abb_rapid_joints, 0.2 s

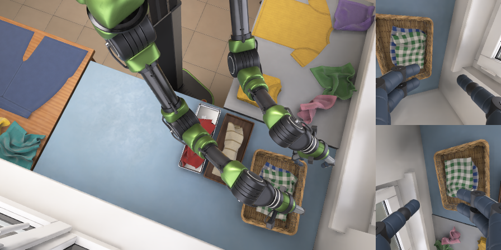R joints 6 33 94 31 -64 154, 773 -214 409, 46 19 -87, -80 -34 -50, 54, tips 0 -36 145, 12 35 147, -12 34 146. L joints -31 42 81 -50 -73 -128, 749 -35 413, 48 9 -87, 78 41 47, 54, tips 0 36 145, 12 -35 146, -12 -35 147. Torso joints 710. Base. Camera 481 -396 1268, -16 17 -97, 71 70 1
T_ROB_R: MoveAbsJ [6.3,33.5,94.2,30.6,-63.7,154.1], vmax, fine, tool0;
T_ROB_R: g_MoveTo 53.7;
T_ROB_R: Set_thumb [0.0,-36.2,145.5];
T_ROB_R: Set_index [11.5,34.8,146.6];
T_ROB_R: Set_middle [-11.5,34.4,146.5];
T_ROB_L: MoveAbsJ [-31.2,41.7,80.6,-50.2,-73.3,-127.8], vmax, fine, tool0;
T_ROB_L: g_MoveTo 53.8;
T_ROB_L: Set_thumb [0.0,36.1,145.5];
T_ROB_L: Set_index [11.5,-34.8,146.4];
T_ROB_L: Set_middle [-11.5,-34.8,146.6];
Set_torso [709.7];
Set_base [0.0,0.0,0.0];

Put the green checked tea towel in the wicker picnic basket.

T_ROB_R: MoveAbsJ [8.0,27.4,103.8,31.2,-67.2,154.7], vmax, fine, tool0;
T_ROB_R: g_MoveTo 66.0;
T_ROB_R: Set_thumb [0.0,-45.2,145.5];
T_ROB_R: Set_index [11.5,43.8,146.6];
T_ROB_R: Set_middle [-11.5,43.4,146.5];
T_ROB_L: MoveAbsJ [-32.4,37.3,87.5,-51.2,-76.5,-127.5], vmax, fine, tool0;
T_ROB_L: g_MoveTo 66.0;
T_ROB_L: Set_thumb [0.0,45.1,145.5];
T_ROB_L: Set_index [11.5,-43.8,146.4];
T_ROB_L: Set_middle [-11.5,-43.8,146.6];
Set_base [0.0,0.1,0.0];
